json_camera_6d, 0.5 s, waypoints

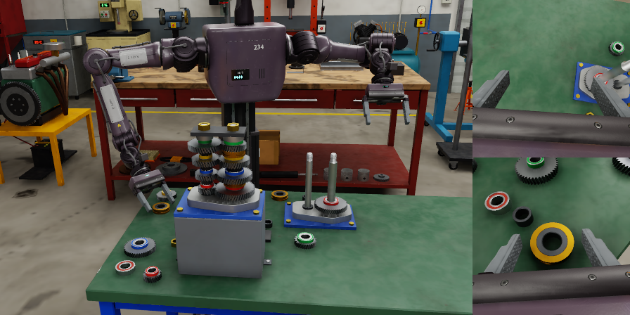R -256 157 1546, 55 76 -36, -75 25 -61, 80. L 475 -116 1439, 0 93 -36, -100 1 3, 110. Base. Camera 719, -2 -93 -36
{"right": {"position": [-0.256, 0.157, 1.546], "rotation": [0.367, -0.604, -0.707, -0.753, 0.253, -0.607], "gripper": 0.080}, "left": {"position": [0.475, -0.116, 1.439], "rotation": [-0.032, -0.356, -0.934, -0.999, 0.010, 0.031], "gripper": 0.110}, "base": [0.000, 0.000, 0.000]}

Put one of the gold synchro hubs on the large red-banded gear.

{"right": {"position": [-0.256, 0.161, 1.547], "rotation": [0.372, -0.602, -0.706, -0.753, 0.249, -0.609], "gripper": 0.046}, "left": {"position": [0.475, -0.117, 1.440], "rotation": [-0.032, -0.357, -0.934, -0.999, 0.010, 0.031], "gripper": 0.110}, "base": [0.000, 0.000, 0.000]}
